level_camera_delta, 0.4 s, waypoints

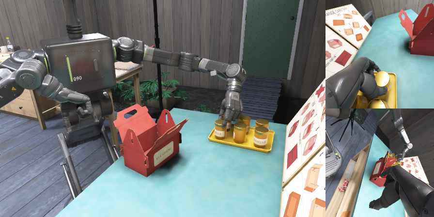R -286 362 725, 18 97 -18, 72 0 70, 57, tips 15 -2 124, 15 96 126, 7 44 74, -10 41 66, -21 39 60. L 227 476 918, -34 94 -1, -1 0 100, 29, tips 15 -16 124, 15 -75 125, 6 -44 69, -9 -41 62, -21 -40 56. Base. Camera 554, -2 40 92, 100 5 0

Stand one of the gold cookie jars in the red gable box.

R500500500500500500501t500500500m500500500r500500500l500500500 L500486500500500500485t501487498i501514498m500500496r499500496l500500498 B500500500
